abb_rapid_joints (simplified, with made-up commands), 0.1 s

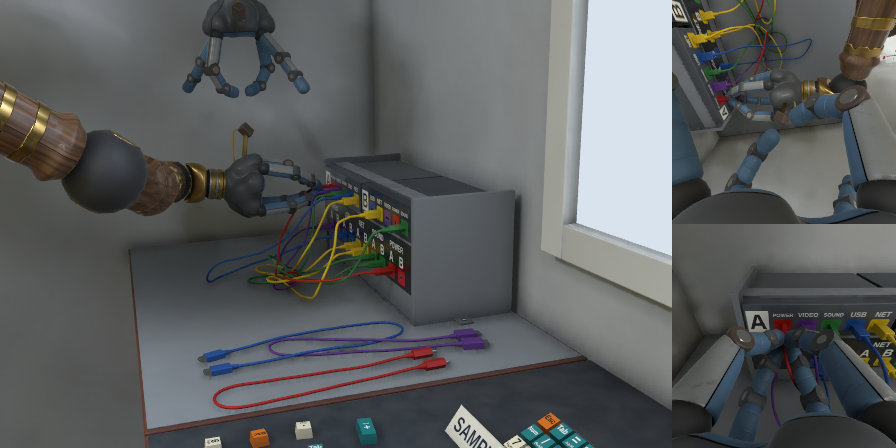R joints -15 55 -82 65 -29 -80 -128, 811 300 948, 99 -2 -13, -10 -71 -70, 0, tips 0 -12 178, 10 1 178, 0 8 180, -8 1 179. L joints -49 105 89 103 -105 -87 -17, 674 266 1140, 0 0 -100, -80 -60 0, 24, tips 0 22 162, 146 0 157, 0 -21 163, -145 0 158. Torso joints 337. Base. Camera 460 -1057 1209, 27 93 -23, 96 -29 -3
T_ROB_R: MoveAbsJ [-15.4,55.5,-81.9,65.0,-28.5,-80.3,-127.8], v10, fine, tool0;
T_ROB_R: g_MoveTo 0.0;
T_ROB_R: Set_thumb [0.0,-11.8,178.1];
T_ROB_R: Set_index [10.2,1.3,178.1];
T_ROB_R: Set_middle [0.1,7.8,180.0];
T_ROB_R: Set_ring [-8.2,0.9,178.6];
T_ROB_L: MoveAbsJ [-49.3,104.9,88.9,102.8,-105.0,-87.3,-16.7], v10, fine, tool0;
T_ROB_L: g_MoveTo 23.7;
T_ROB_L: Set_thumb [0.0,22.1,162.4];
T_ROB_L: Set_index [145.8,0.1,157.4];
T_ROB_L: Set_middle [0.0,-21.2,162.6];
T_ROB_L: Set_ring [-145.4,0.2,158.2];
Set_torso [337.4];
Set_base [0.0,0.0,0.0];

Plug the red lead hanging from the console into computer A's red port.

T_ROB_R: MoveAbsJ [-15.3,55.8,-81.6,64.0,-28.5,-79.5,-127.7], v80, fine, tool0;
T_ROB_R: Set_thumb [0.0,6.2,167.0];
T_ROB_R: Set_index [-17.5,-0.2,159.2];
T_ROB_R: Set_middle [0.3,-23.9,157.2];
T_ROB_R: Set_ring [20.9,-0.4,157.6];
T_ROB_L: MoveAbsJ [-49.2,104.8,89.0,102.7,-105.0,-87.3,-16.6], v10, fine, tool0;
T_ROB_L: Set_thumb [0.0,22.2,162.3];
T_ROB_L: Set_index [145.6,0.1,157.4];
T_ROB_L: Set_middle [0.0,-21.3,162.5];
T_ROB_L: Set_ring [-145.9,0.2,158.0];
Set_base [0.2,0.0,0.0];
